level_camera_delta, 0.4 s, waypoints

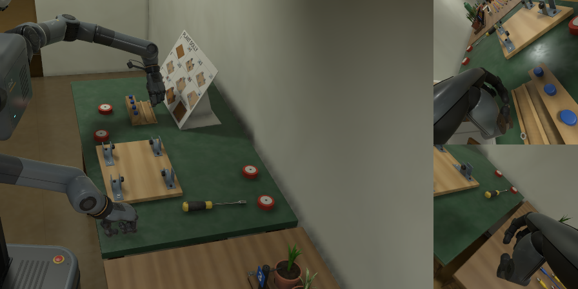R -174 1078 1042, 1 100 0, 86 -1 51, 8, tips 17 29 107, 25 64 109, 6 44 75, -13 40 66. L -165 1165 1895, 1 100 1, -45 -1 89, 0, tips 17 -35 107, 25 -55 109, 6 -45 64, -14 -43 57. Base. Camera 2022, 5 58 81, 100 -9 0

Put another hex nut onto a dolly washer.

R500500500t500500500i500500500m500500500r500500500 L503496491500496500500t501496498i500504498m500500500r500500500 B500500500
